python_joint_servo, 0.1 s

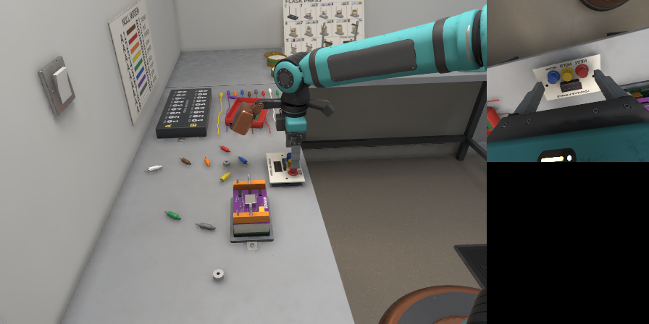R joints 21 0 111 0 70 -43, 595 -208 862, 0 0 -100, -37 93 0, 96. Base. Camera 422 576 1372, 31 -77 -56, -94 -35 -4
arm.servo_j([0.371, -0.008, 1.931, 0.001, 1.219, -0.751])
arm.gripper.move(0.096)
base.move(0.000, 0.000, 0.000)

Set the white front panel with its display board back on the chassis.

arm.servo_j([0.371, 0.003, 1.961, 0.001, 1.178, -0.752])
